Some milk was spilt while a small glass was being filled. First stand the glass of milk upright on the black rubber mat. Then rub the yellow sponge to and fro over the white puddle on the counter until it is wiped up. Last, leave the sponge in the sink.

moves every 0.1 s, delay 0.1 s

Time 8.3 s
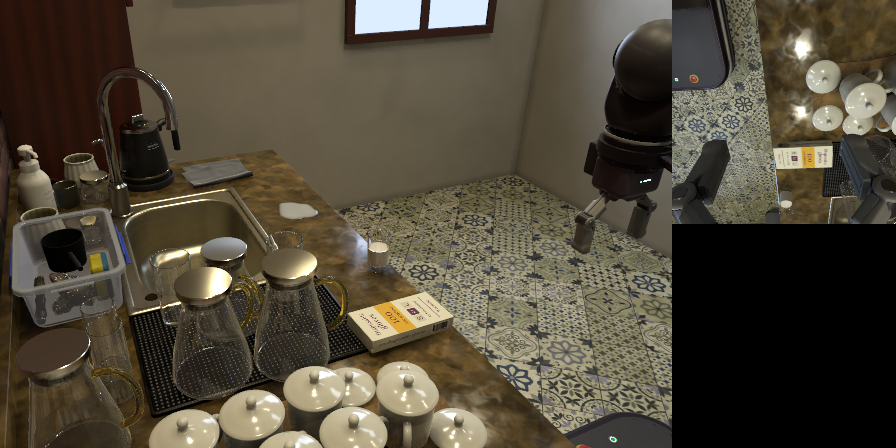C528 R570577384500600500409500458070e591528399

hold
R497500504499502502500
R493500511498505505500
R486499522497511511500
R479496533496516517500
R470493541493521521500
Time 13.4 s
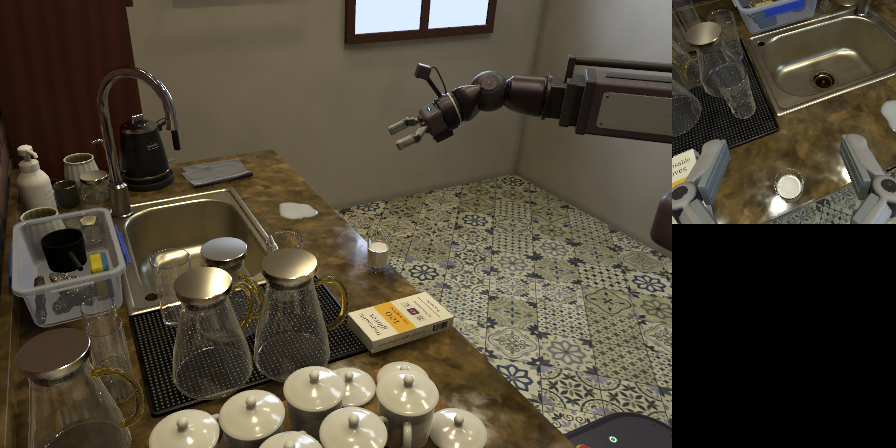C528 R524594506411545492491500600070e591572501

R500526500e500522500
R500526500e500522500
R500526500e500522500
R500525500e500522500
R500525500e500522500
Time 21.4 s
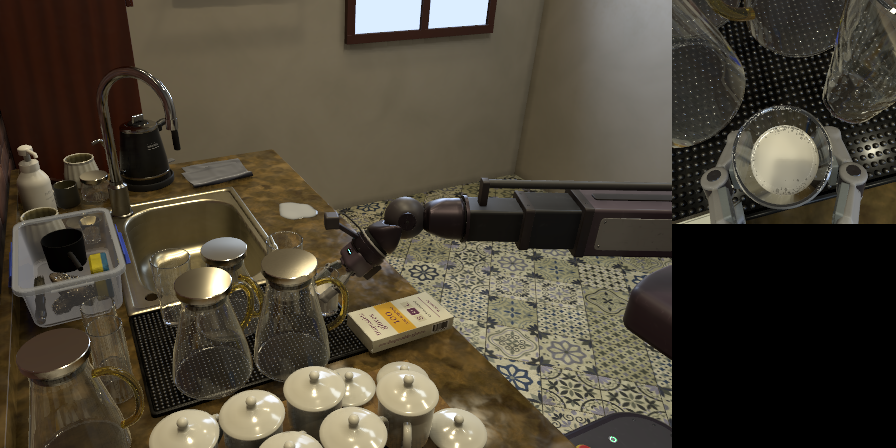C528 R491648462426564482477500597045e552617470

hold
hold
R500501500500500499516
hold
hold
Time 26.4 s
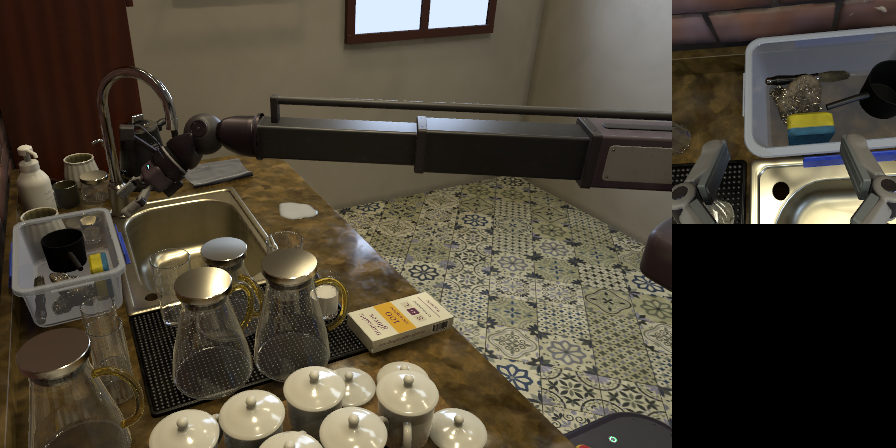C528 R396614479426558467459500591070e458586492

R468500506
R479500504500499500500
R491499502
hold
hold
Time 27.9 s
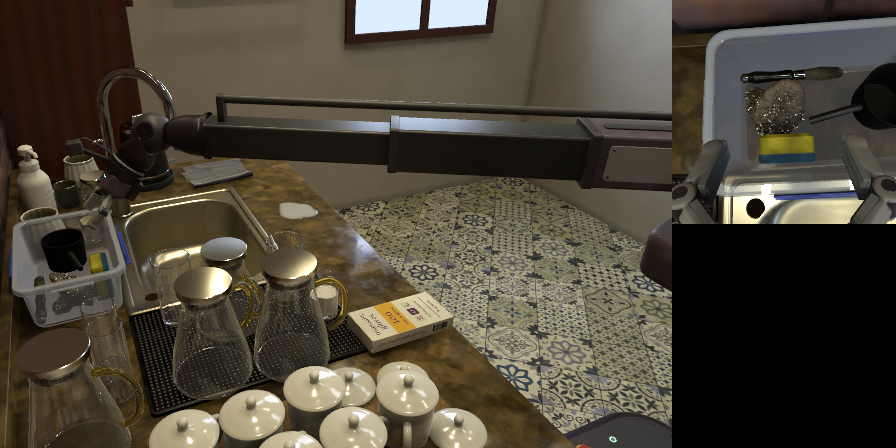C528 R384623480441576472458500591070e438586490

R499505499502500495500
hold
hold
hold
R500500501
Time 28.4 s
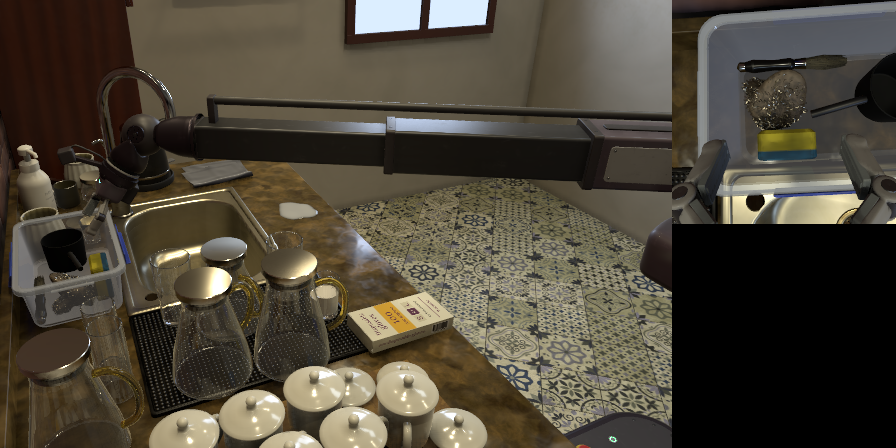C528 R384624479444579474458500591070e436586489

R500504501e499504501
R500511500e499511500
R500520500e499518500
R500526500e498522499
R500529500e497523499
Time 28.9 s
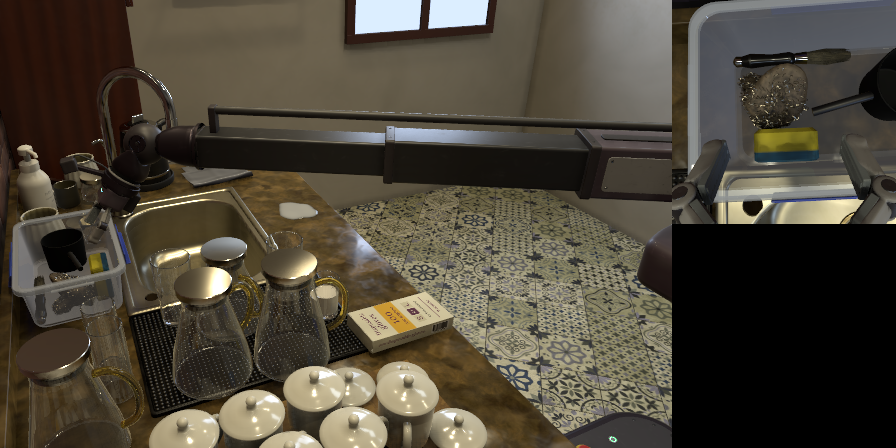C528 R384632479445579474458500591070e436593489

R500528500e497522499
R500527500e498522500
R500526500e499522500
R500526500e499522500
R500522500e501522501
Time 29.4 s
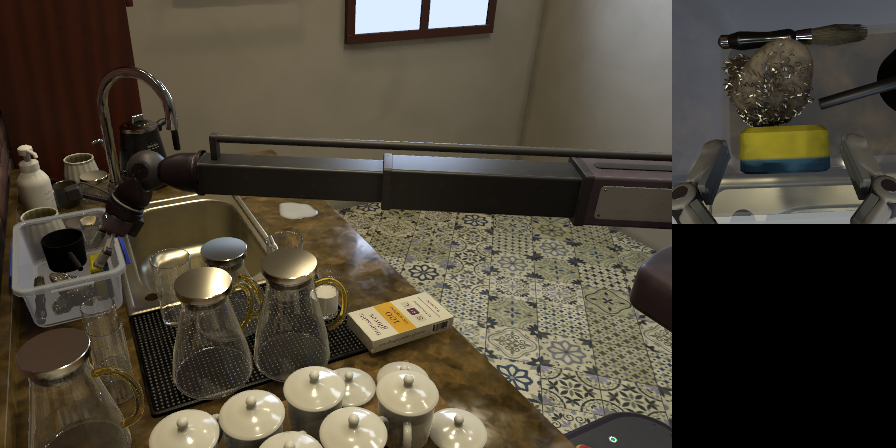C528 R384644479445580474458500591070e436606489

R500514501e502516501
R500505501
hold
hold
hold
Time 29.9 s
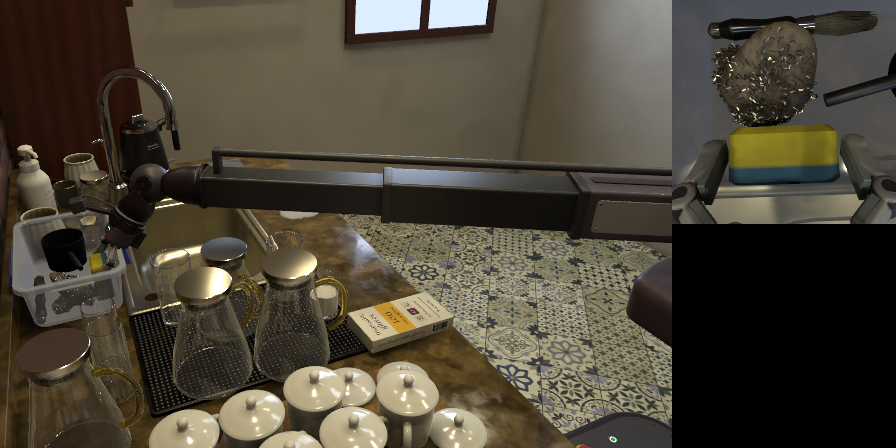C528 R384648479444579474457499590070e436610489

R500500500499500500466
hold
hold
hold
hold
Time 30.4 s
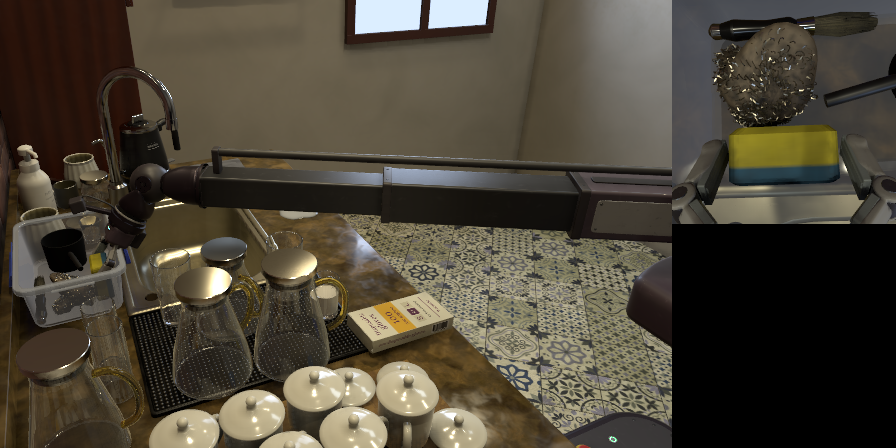C528 R384648479444579474457499590070e436610489

hold
hold
hold
hold
hold
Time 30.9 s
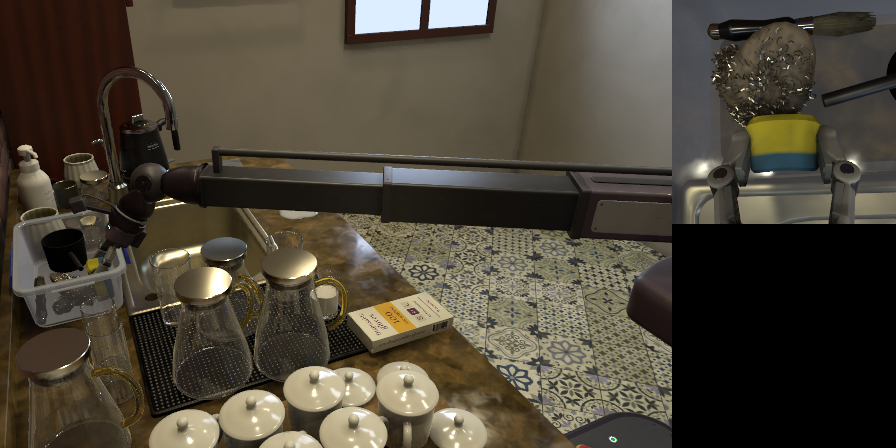C528 R384648479444579474457500590038e436610489

R500500500
hold
hold
R500499500
R500494500e500493500
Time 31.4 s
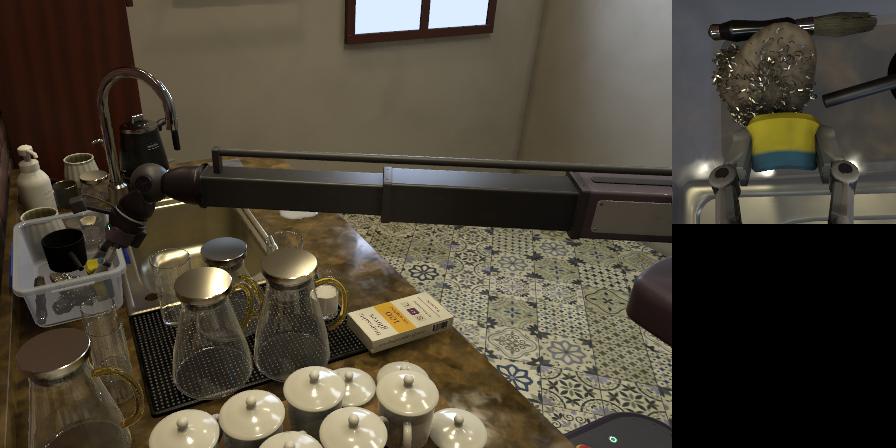C528 R384648479444579474457500590038e436610489

R500486500e500486500
R500478500e501480500
R500472500e502478501
R500471500e502477501
R500473500e501478500
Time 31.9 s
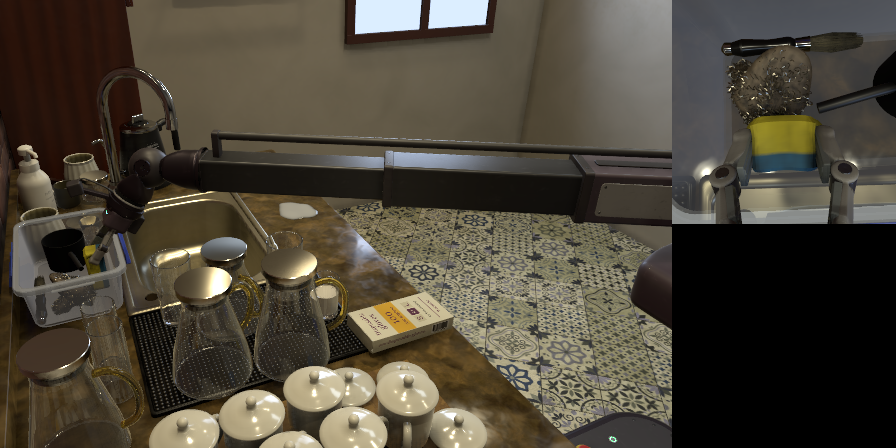C528 R384637479443578473457500590037e437599489

R500473500e501478500
R500474500e500478500
R500473500e500478500
R500473500e500478500
R500477500e499478499
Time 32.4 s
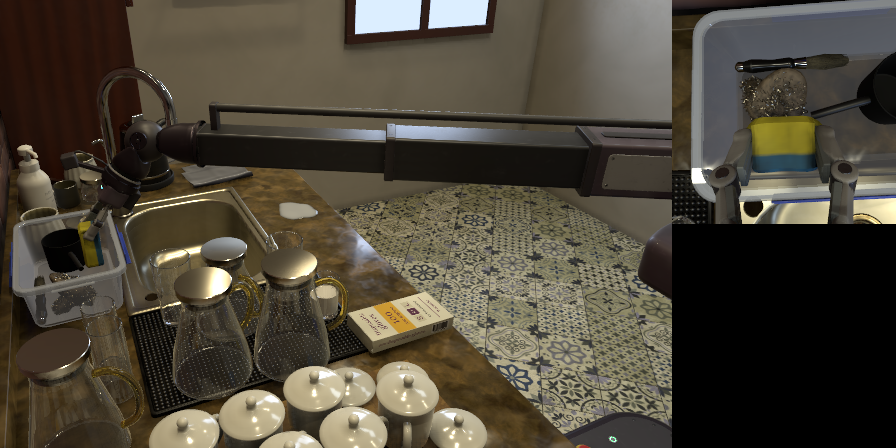C528 R384625479443577473457500590037e437587489

R500484500e497482499
Re498491499
hold
hold
hold
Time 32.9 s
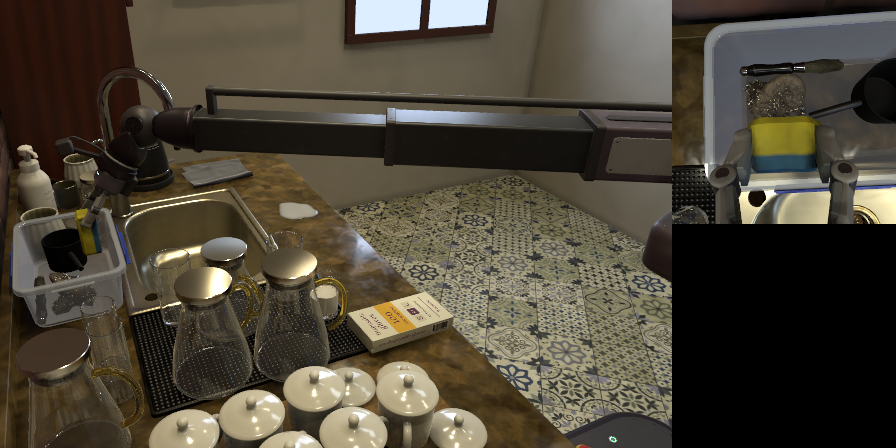C528 R384621479444579474457500590037e436582489

R501499501
R505497505499501502500
R511495510499503504500
R521491517498505507500
R529487524496507510500
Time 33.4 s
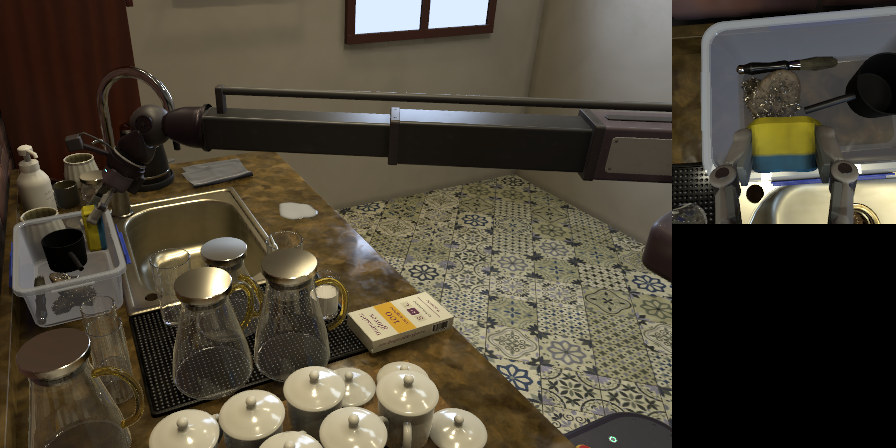C528 R389619483438575475461499592037e444582492

R538483531495508512500
R543482536495509513500
R547484538496508511500
R547488539497506508500
R547493539498504505500
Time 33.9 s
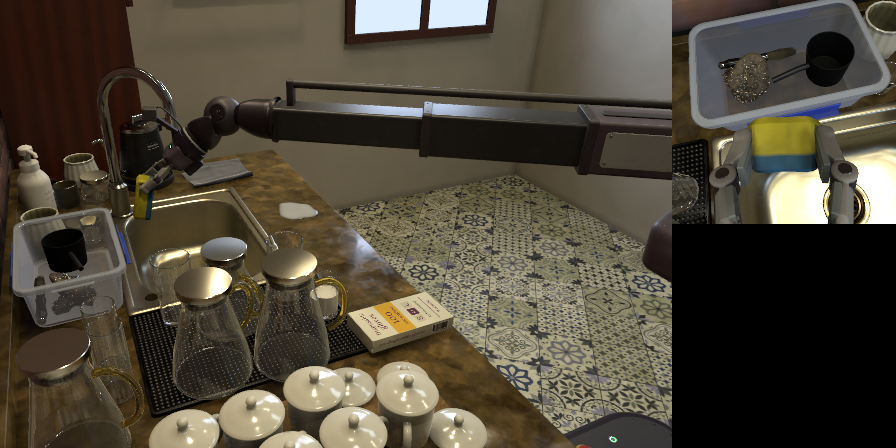C528 R412611502422559480475500597037e475582506

R547496540
R548499539500501501500
R548500539500501499500
R548502539
R548503540501500498500
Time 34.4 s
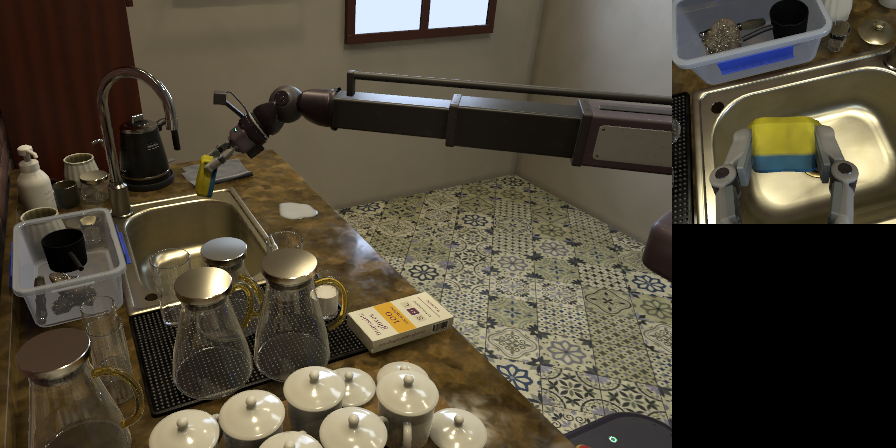C528 R439610523420557481477500597037e502582524

R548505539502499497500
R548506539502498495500
R548508539502496494500
R548510539502495493500
R547512538503493491500
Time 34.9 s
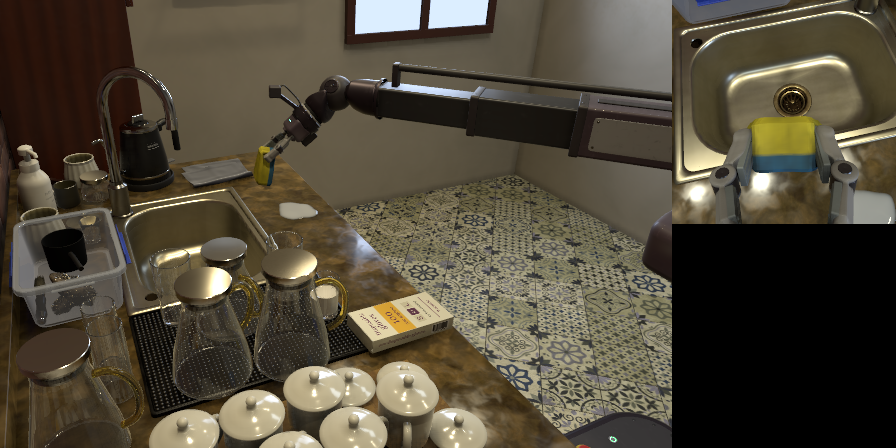C528 R465614544427565479472500596037e524582543

R546514537504492489500
R541514533504492489500
R535512528504492490500
R525509520503494493500
R515506513502496495500
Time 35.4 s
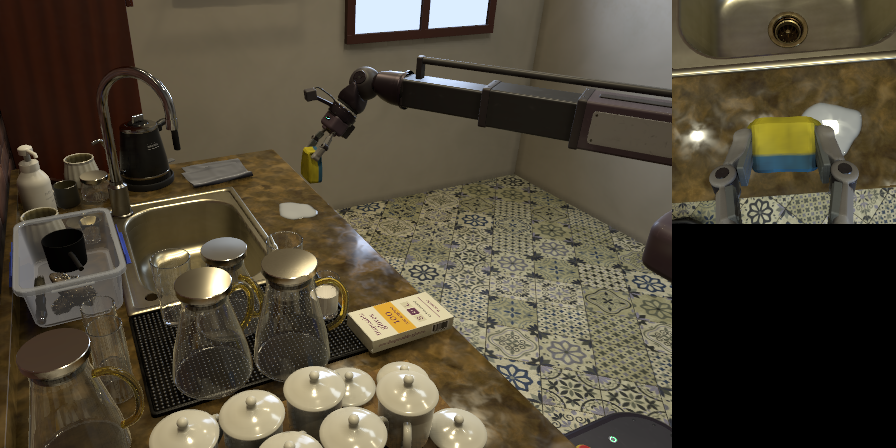C528 R486620560442577474459499591037e536582558

R507503506
hold
R500500500500500499500
hold
R500501500
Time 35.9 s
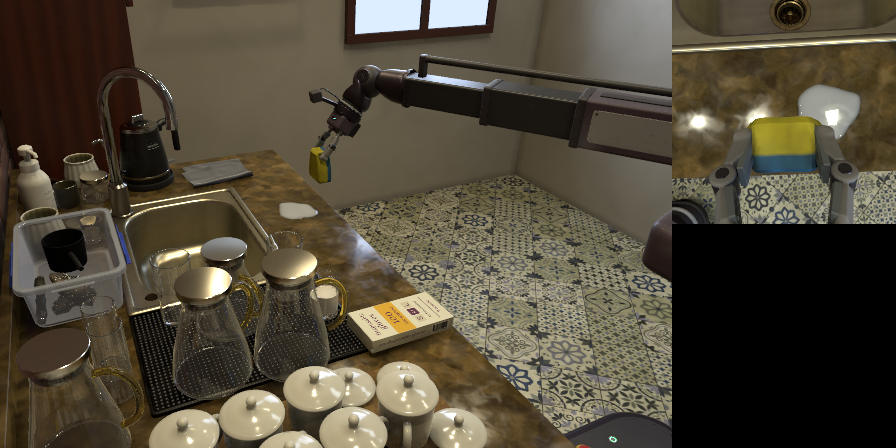C528 R488621561444579474457500591037e536582560

R500504501e500504500
R500510500e500511500
R500518500e500517500
R500524500e499521499
R500529500e497523499
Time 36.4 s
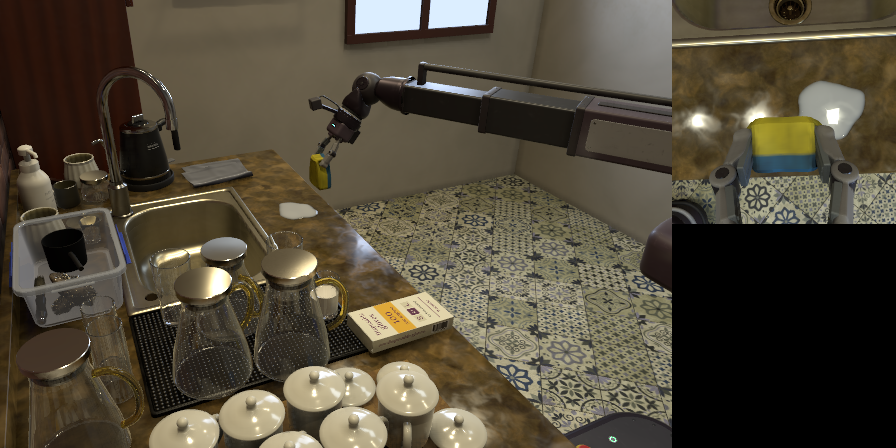C528 R488627561445579474458500591037e536589560

R500528500e498522499
R500527500e499522500
R500526500e499522500
R500526500e500522500
R500525500e500522500
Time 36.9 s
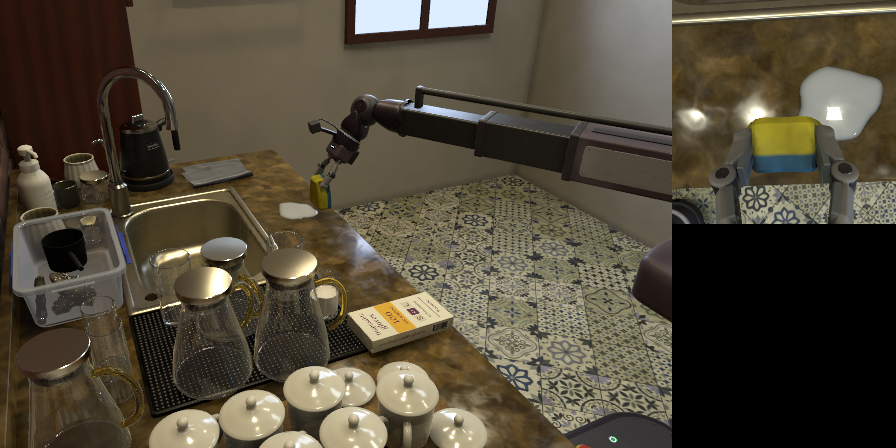C528 R488640561446580474458500591037e536601560

R500526501e500522500
R500524501e501522501
R500518500e502520501
R500509500e502511500
hold
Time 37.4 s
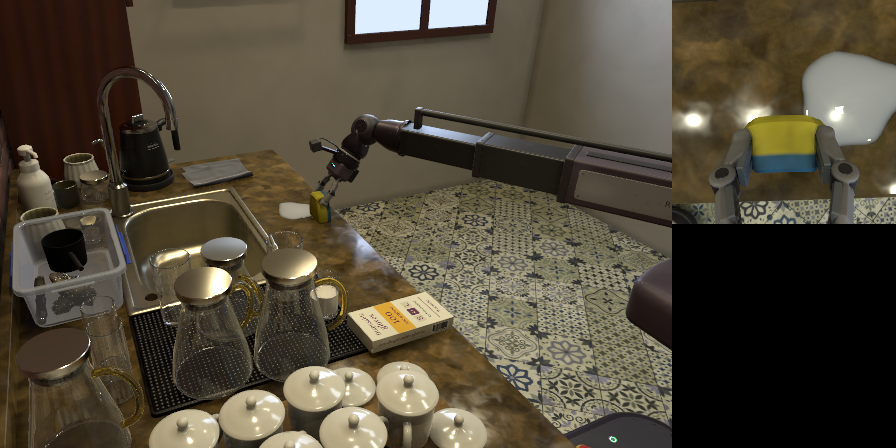C528 R488650561444579474458500591038e536612560

hold
hold
hold
R494501510
R489500522
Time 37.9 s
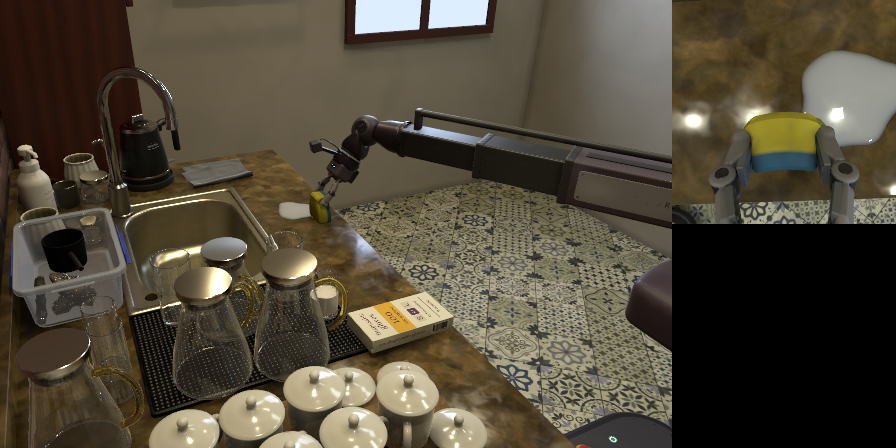C528 R487650563444579474458500591038e536612561

R483501534
R479501541
R477501545
R477500545
R477500536
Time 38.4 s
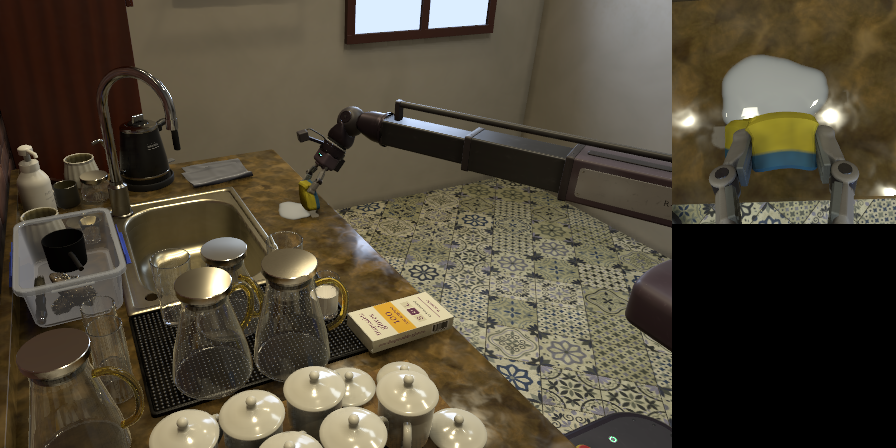C528 R478650583444579473457501590038e525612581

R480500524
R490500502
R500500482
R511500466
R518500458
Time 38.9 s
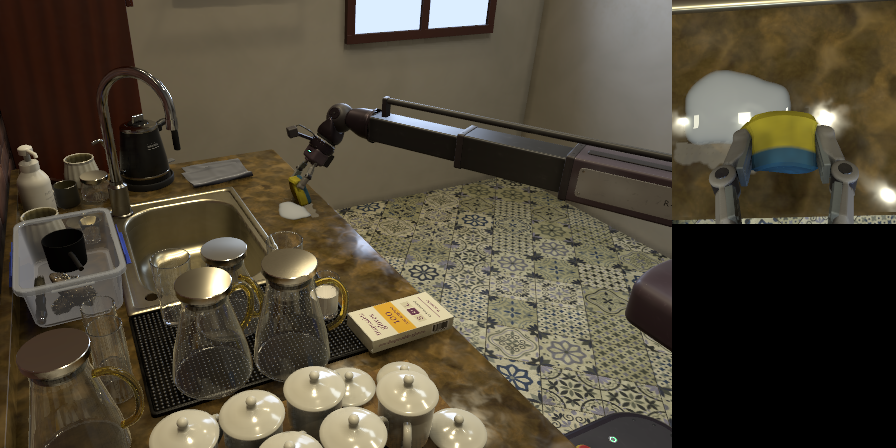C528 R474650582444579474457500591038e522612580

R522500454
R521500455
R515500461
R507500469
R495501490
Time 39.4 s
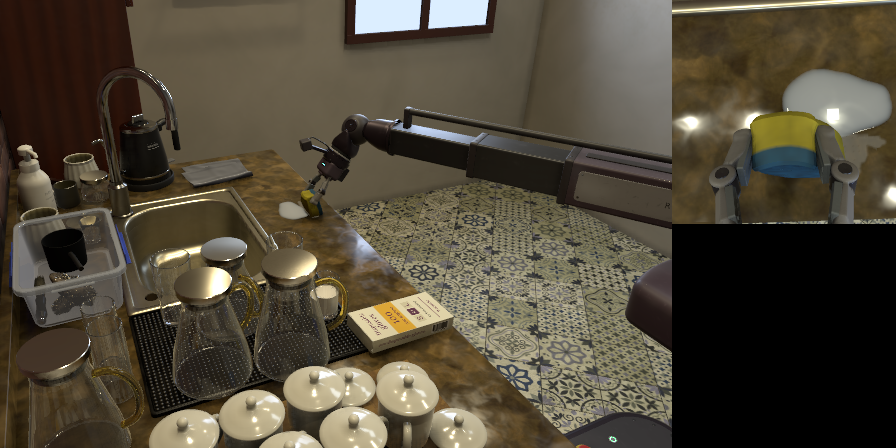C528 R483650561444579474458500591038e531612560

R485500511
R479500529
R478500540
R477500545
R477500544
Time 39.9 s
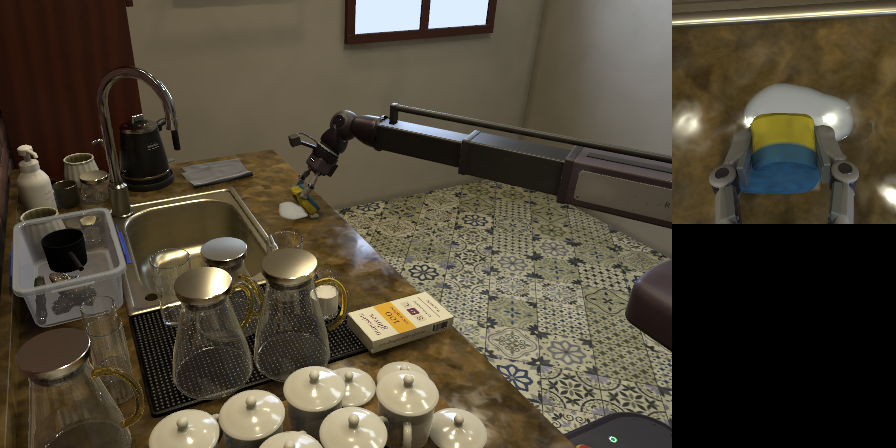C528 R473650576444579474458500591037e521612574

R478500535
R481500524
R490500502
R500500480
R511499465
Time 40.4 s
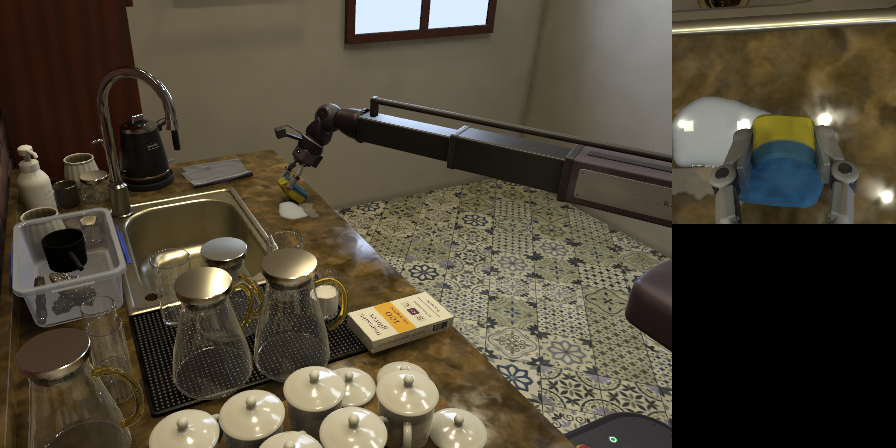C528 R466650582445579474457500591037e514612580

R519499458
R522500456
R521500457
R514500463
R506500471
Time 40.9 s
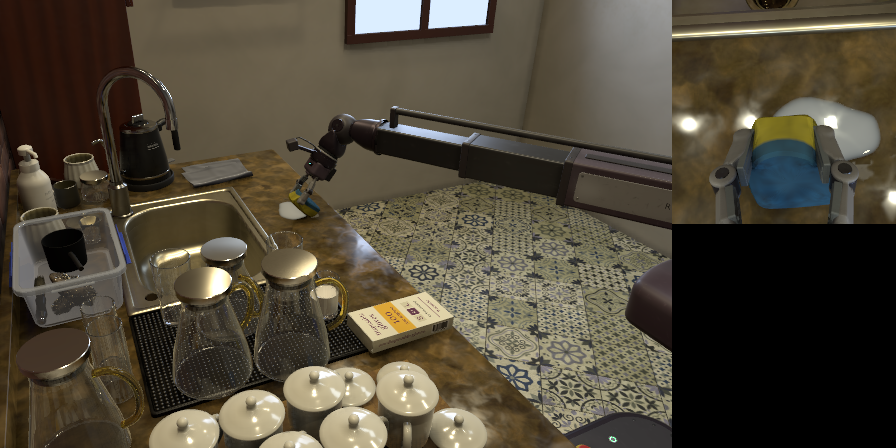C528 R476650560444579474458500591037e524612559

R494500492
R484500513
R479500531
R478500540
R478499544
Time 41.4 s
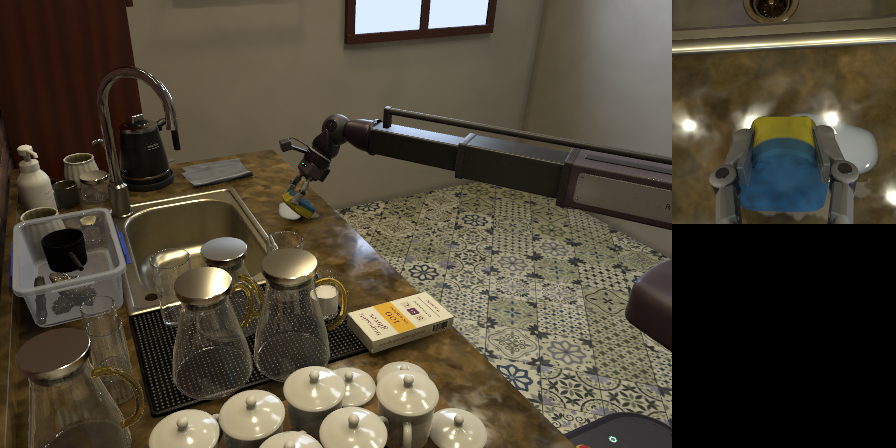C528 R468650568445579474458500591037e517612567

R478500543
R479500535
R482500523
R490500500
R501499480
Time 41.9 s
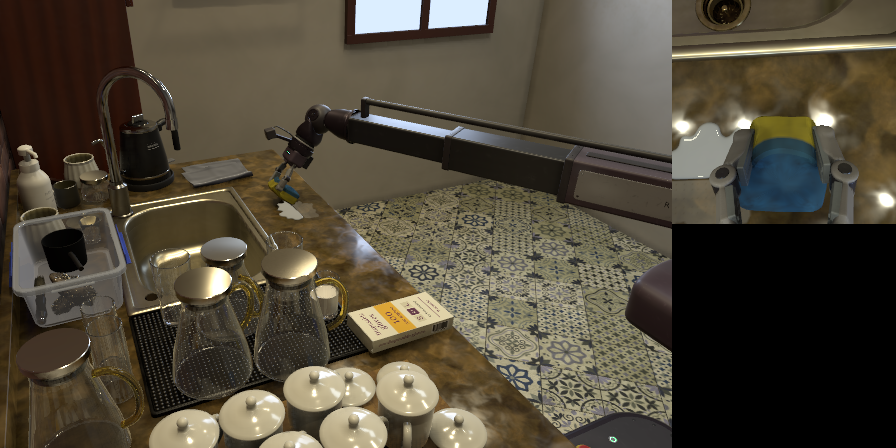C528 R459650582445579474457500590037e507612581

R512499465
R519499458
R522500455
R521500456
R515500463
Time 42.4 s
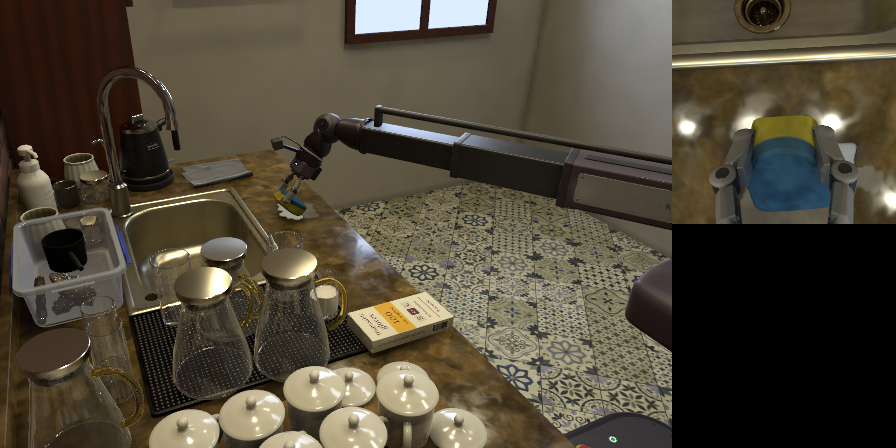C528 R468650561444579474458500591037e517612560

R506500472
R494500492
R484500513
R479500531
R478500540
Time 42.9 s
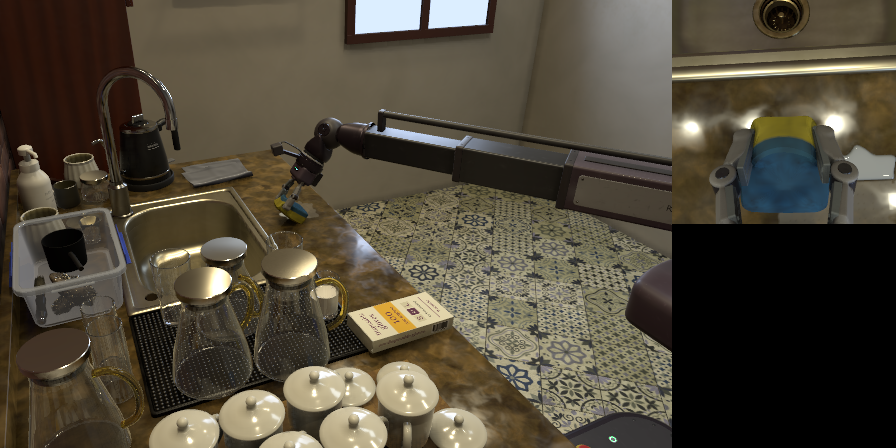C528 R464650560445579474458500591037e513612560

R478499545
R478500543
R479500534
R481500522
R490500500
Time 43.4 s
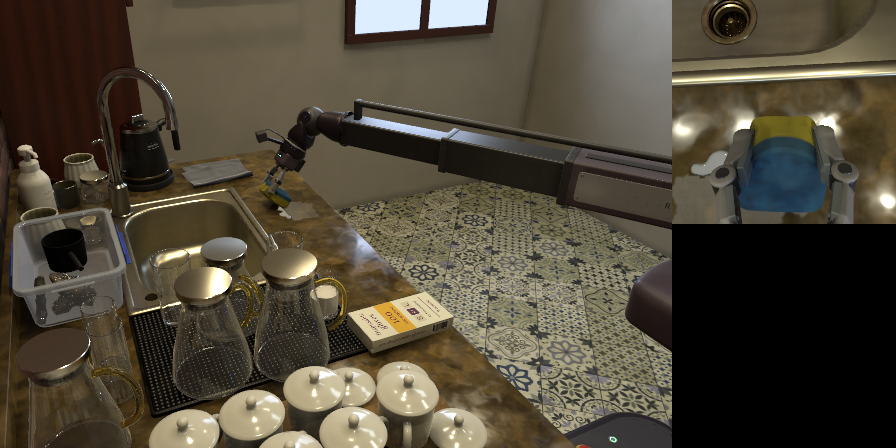C528 R453650580445579474457500590037e501612579

R501500480
R512499465
R519499458
R522500456
R521499456
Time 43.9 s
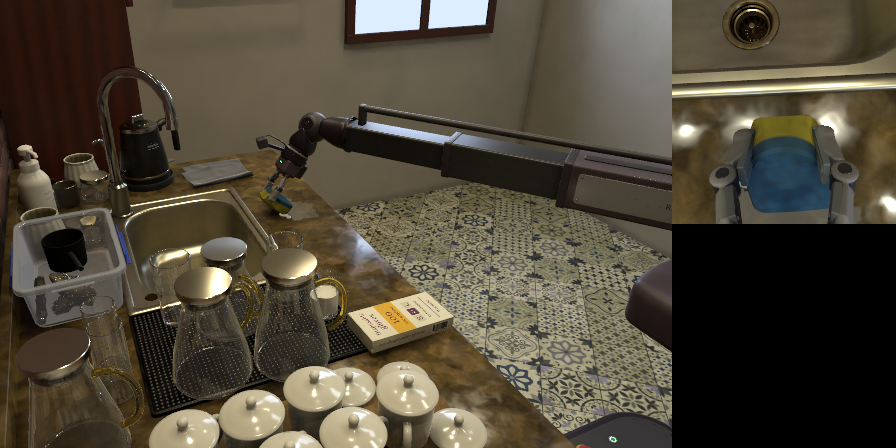C528 R459650562444579474457500591037e508612562

R518500464
R514500473
R507500486
hold
hold
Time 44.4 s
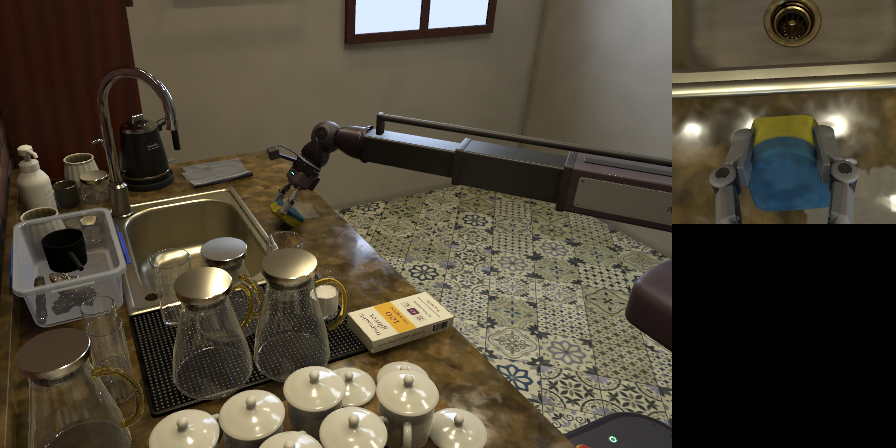C528 R465650550444579474458500591037e514612551

hold
hold
R491501505
R482502512501500499500
R476502524
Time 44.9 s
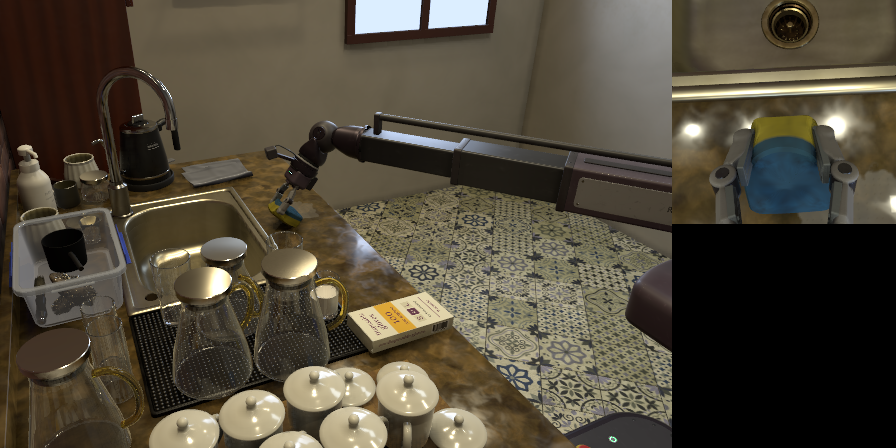C528 R461651553445579474457500591037e510612553

R476500532500500499500
R479499535
R484499528
R494499507
R505500485
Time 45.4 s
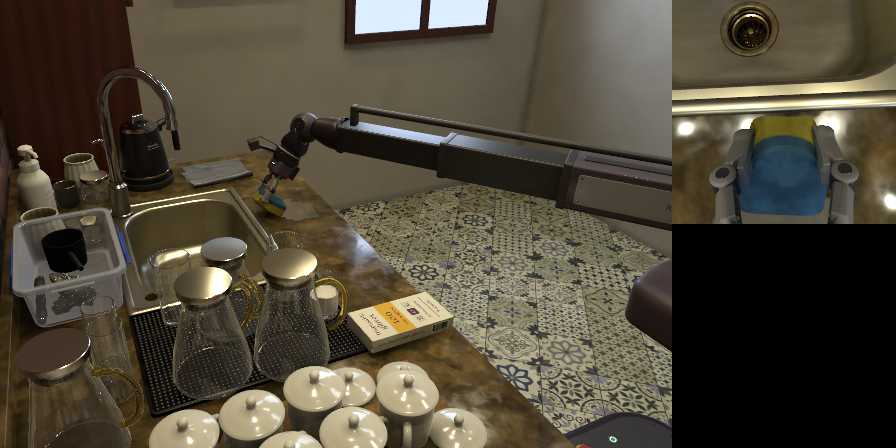C528 R452651566446580474457500590037e500612566

R514499469
R517499465
R515500469
R511500478
R506500488
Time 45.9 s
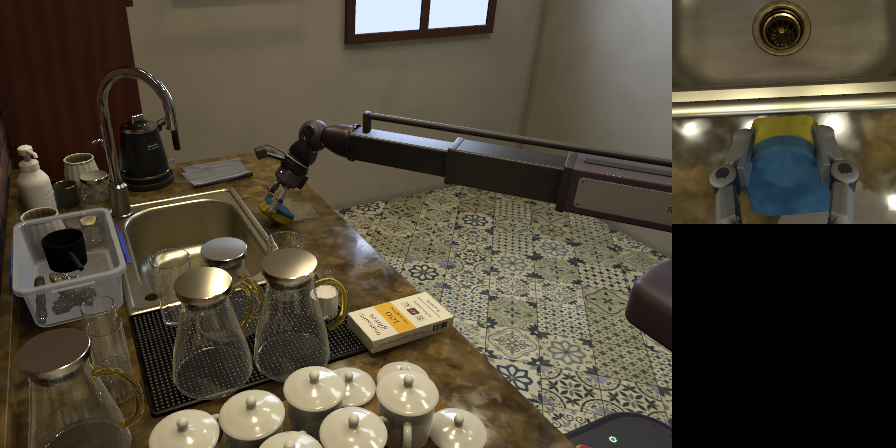C528 R459651551446580475458500591037e508612551

hold
hold
hold
hold
hold
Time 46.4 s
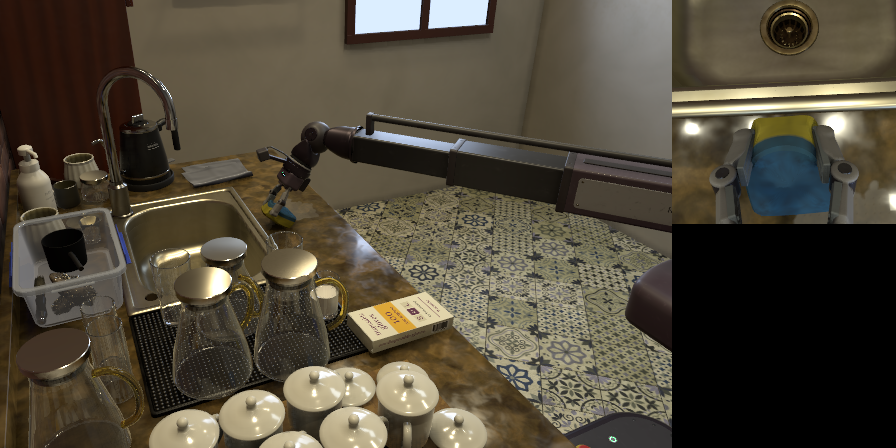C528 R459651550446580475457500591037e509612550

hold
hold
hold
hold
hold
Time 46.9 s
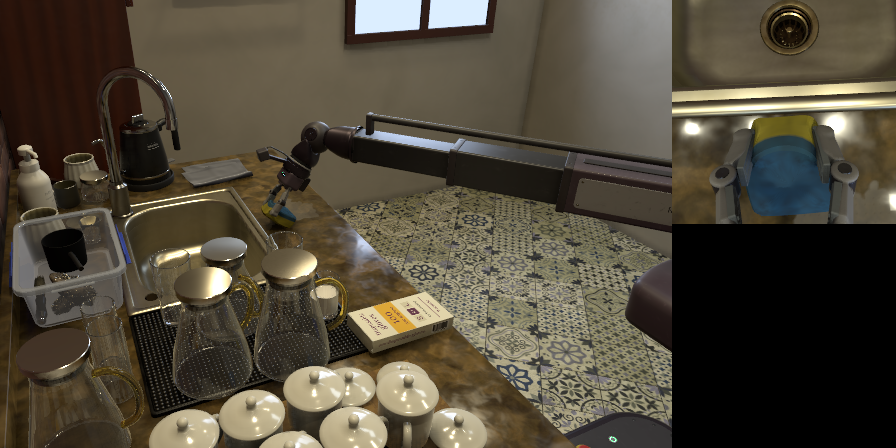C528 R459651550446580474457500590037e509612550

hold
hold
hold
hold
hold
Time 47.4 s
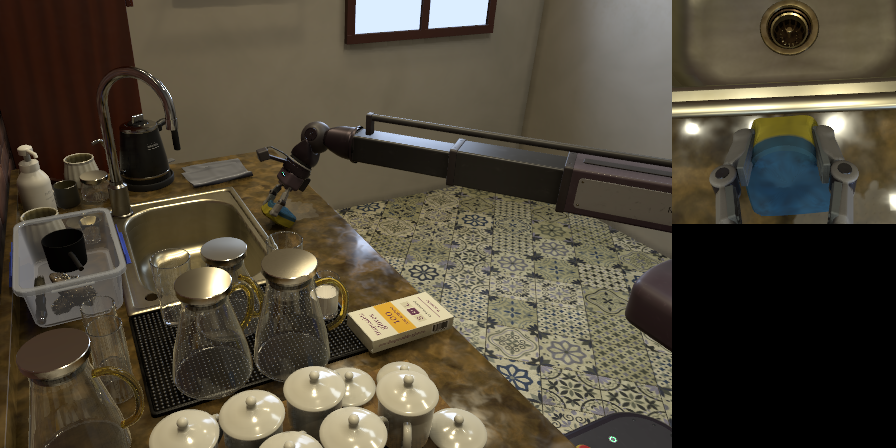C528 R459651550446580474457500590037e509612550

hold
hold
hold
hold
hold
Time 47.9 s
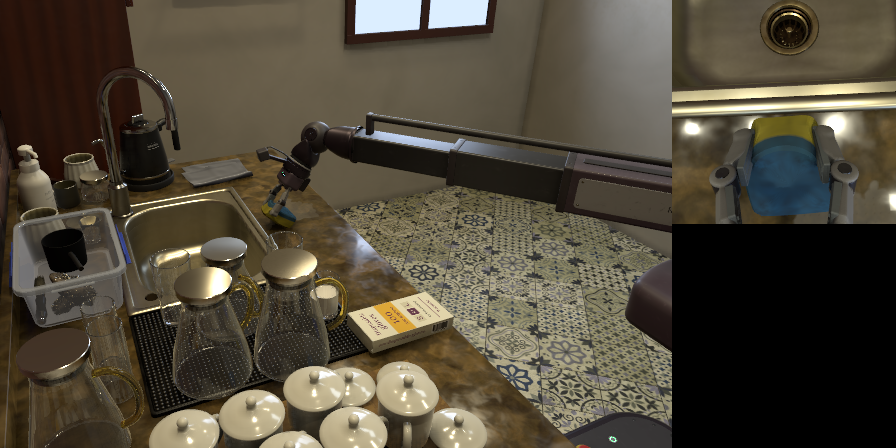C528 R459651550446580474457500590037e509612550

hold
R499497499499500503500
R497492497497500506500
R493486492494500511500
R488481486493500514500
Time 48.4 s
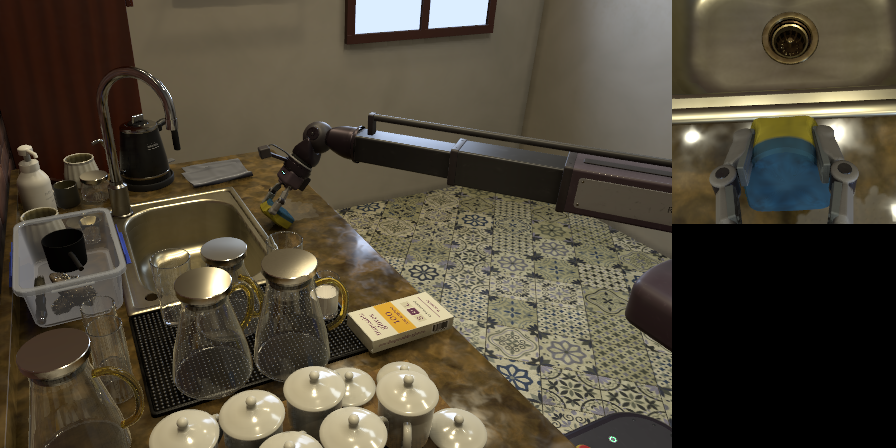C528 R458647548439574471457500590037e510612550

R479481477494500514500
R471485468495500510500
R466494463
R466502462501500498500
R468512463504500492500
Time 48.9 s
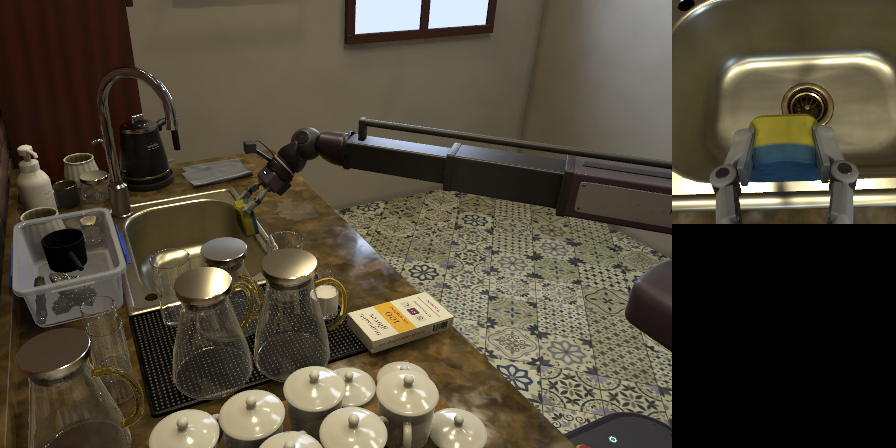C528 R443643531430563467457500590037e500612538

R470519465507500486500
R473523469509500482500
R477523472509500481500
R480520476509500482500
R482516479508500483500
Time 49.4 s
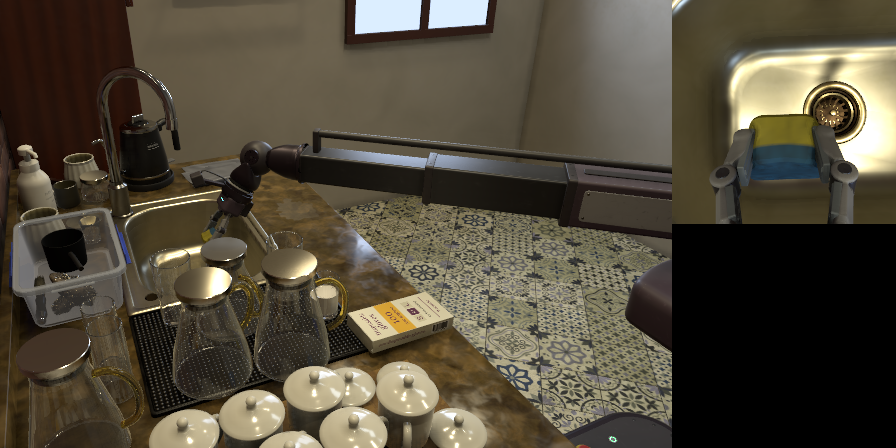C528 R428653515453586478457500590037e475612519

R486511484506500487500
R491507489504500492500
R496503495502500496500
hold
hold
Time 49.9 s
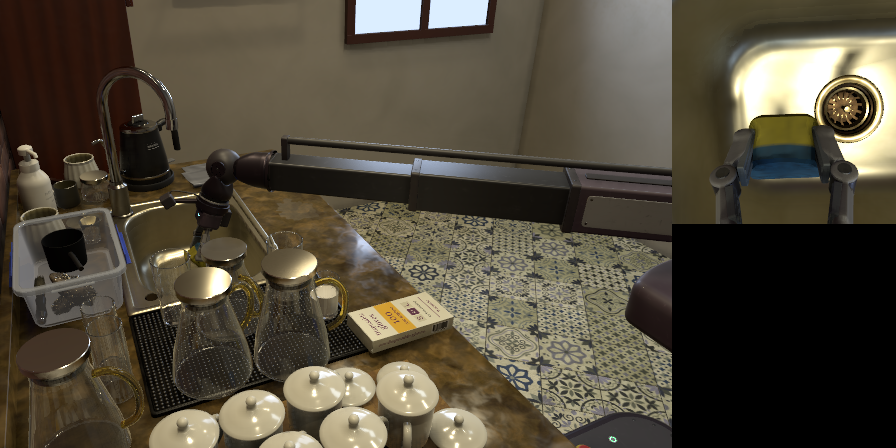C528 R424657510466593484457500590037e465612512

hold
R500501500
R500506500e500506499
R500514500e500514499
R500521500e500520499
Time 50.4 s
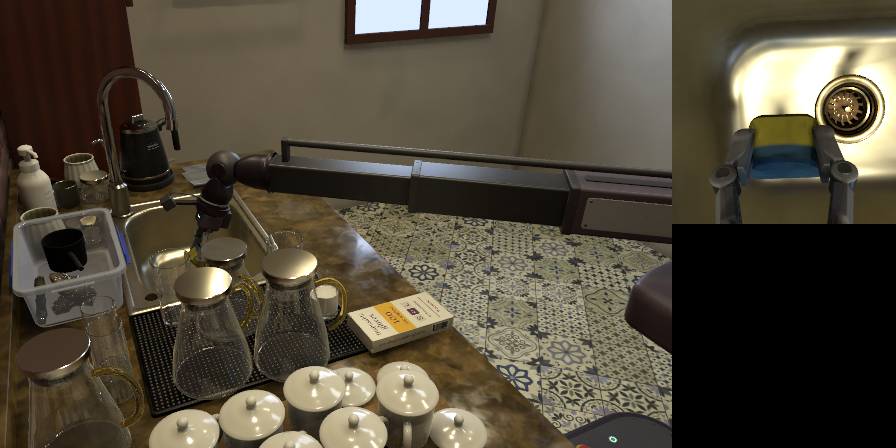C528 R424660510466593484457500590037e465615512

R500527500e499523499
R500529500e497523498
R500528500e498522499
R500528500e499522499
R500527500e500522499
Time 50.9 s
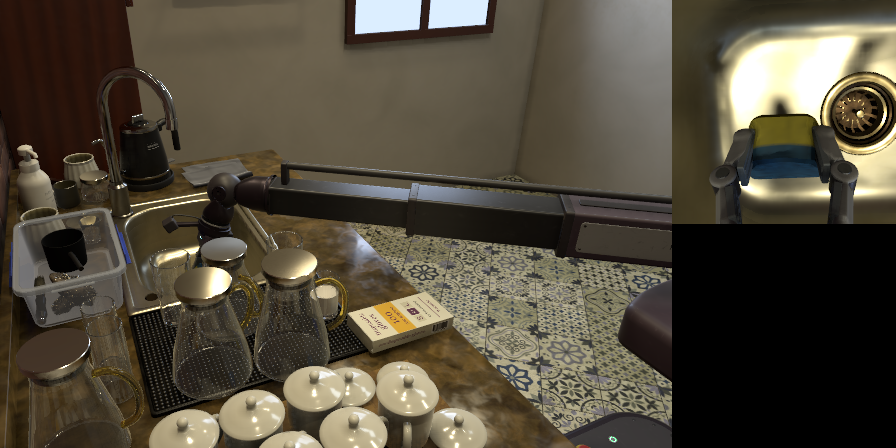C528 R424673510467593484457500590037e465627512

R500527500e500522500
R500528500e500522500
R500527501e500522500
R500525500e501522500
R501518500e503519500
